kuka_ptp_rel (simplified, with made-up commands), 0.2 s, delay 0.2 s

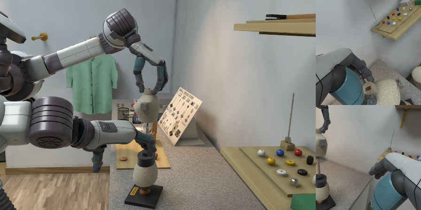R joints -17 98 40 98 140 -44 -23, 679 -447 323, 9 52 -85, 88 35 31, 119, tips 21 -14 152, 30 130 154, 6 130 155. L joints 133 19 -86 95 77 -88 72, 714 -111 444, 0 0 -100, -100 6 0, 27, tips 21 -33 153, 34 -80 155, 9 -80 154. Torso joints 495. Base. Camera 804 -1164 660, -5 97 -25, 100 7 5

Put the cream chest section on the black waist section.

R: PTP_REL {A1 -0.07, A2 0.09, A3 0.00, A4 -0.06, A5 0.10, A6 0.04, A7 -0.06}
L: PTP_REL {A1 -0.81, A2 0.11, A3 -0.38, A4 0.70, A5 -0.79, A6 0.24, A7 0.54}
L: GRIP(12.5)
